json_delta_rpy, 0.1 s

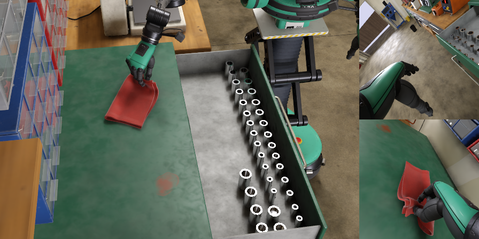R 396 -650 170, 0 0 -100, 72 -69 0, 0, tips 16 36 123, 16 57 124, 6 45 62, -10 43 56, -22 42 51. L 567 -17 300, 0 0 -100, -100 0 0, 96, tips 15 12 123, 21 -106 124, 4 -106 125, -13 -107 122, -28 -104 102. Camera 1527 -684 1181, -68 9 -73, 13 99 0

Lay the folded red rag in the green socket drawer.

{"right": {"position": {"x": -0.2, "y": 0.3, "z": 7.6}}, "left": {"position": {"x": -0.1, "y": 0.1, "z": 0.0}}}
